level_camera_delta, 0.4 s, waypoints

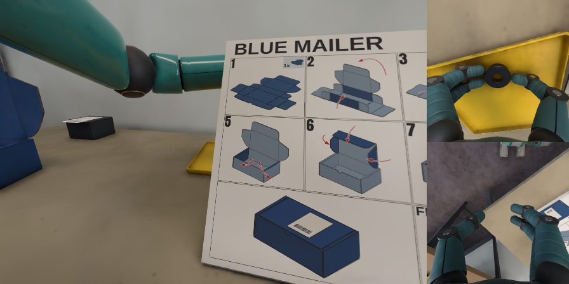R 404 38 -124, -9 99 9, -70 -13 70, 44, tips 0 -31 145, 12 30 147, -12 30 146. L 127 196 439, -1 100 2, -47 1 -88, 43, tips 0 30 131, 12 -29 131, -12 -29 131. Base. Head 46 18. Camera 981, 0 31 95, 100 0 0

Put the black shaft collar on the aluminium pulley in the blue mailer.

R500501501500500500501t500500500i500500500m500499500 L500504500500500500498t500498497i500500498m500500498
